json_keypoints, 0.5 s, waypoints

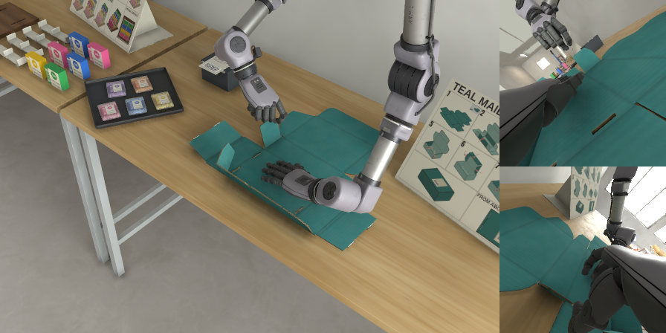R 96 -109 916, 1 0 -100, -4 100 0, 29, tips 15 16 109, 24 77 109, 5 43 74, -11 40 67, -27 38 60. L 167 71 797, -3 -34 -94, 9 93 -34, 29, tips 56 -104 74, 30 -143 97, 5 -154 102, -20 -145 97, -44 -122 85. Base. Camera 1032 788 1915, -52 -53 -67, -72 70 0
{"right": {"points": [95.5, -109.3, 1036.4, 97.3, -133.8, 916.4, 95.3, -84.9, 916.4], "thumb": [15.5, 16.0, 108.5], "index": [23.7, 77.0, 109.4], "middle": [5.0, 43.0, 74.4], "ring": [-11.3, 40.0, 66.6], "little": [-27.0, 37.6, 59.8]}, "left": {"points": [170.3, 112.3, 910.0, 169.1, 94.4, 788.8, 164.5, 48.1, 805.8], "thumb": [55.6, -103.9, 74.5], "index": [30.3, -143.3, 96.7], "middle": [5.0, -153.5, 102.4], "ring": [-20.1, -144.9, 97.3], "little": [-44.3, -122.1, 85.2]}, "base": [0.0, 0.0, 0.000]}

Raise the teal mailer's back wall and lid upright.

{"right": {"points": [96.1, -109.2, 1036.5, 97.8, -133.7, 916.5, 95.9, -85.0, 916.5], "thumb": [15.5, 16.9, 107.9], "index": [23.6, 76.6, 109.0], "middle": [5.0, 42.9, 74.4], "ring": [-11.3, 40.0, 66.7], "little": [-27.0, 37.6, 59.9]}, "left": {"points": [170.0, 111.9, 909.9, 168.7, 93.9, 788.8, 164.2, 47.8, 805.6], "thumb": [55.7, -104.1, 74.6], "index": [30.2, -143.3, 96.8], "middle": [5.0, -153.6, 102.5], "ring": [-19.9, -144.2, 97.7], "little": [-44.5, -122.1, 85.2]}, "base": [0.0, 0.1, 0.000]}
